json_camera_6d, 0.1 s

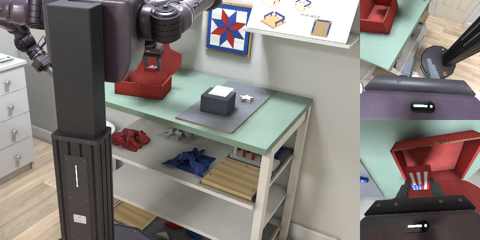R -122 -240 1918, 8 69 72, -95 -15 26, 49. L -503 -178 1803, 70 70 13, -24 40 -88, 32. Base. Camera 730, 4 -91 -42
{"right": {"position": [-0.122, -0.240, 1.918], "rotation": [-0.288, 0.708, -0.644, -0.954, -0.153, 0.259], "gripper": 0.049}, "left": {"position": [-0.503, -0.178, 1.803], "rotation": [0.675, -0.586, -0.448, -0.238, 0.401, -0.884], "gripper": 0.032}, "base": [0.000, 0.000, 0.000]}

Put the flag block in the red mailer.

{"right": {"position": [-0.176, -0.246, 1.936], "rotation": [-0.260, 0.710, -0.655, -0.963, -0.146, 0.225], "gripper": 0.045}, "left": {"position": [-0.503, -0.178, 1.803], "rotation": [0.675, -0.586, -0.448, -0.238, 0.402, -0.884], "gripper": 0.032}, "base": [0.000, 0.000, 0.000]}
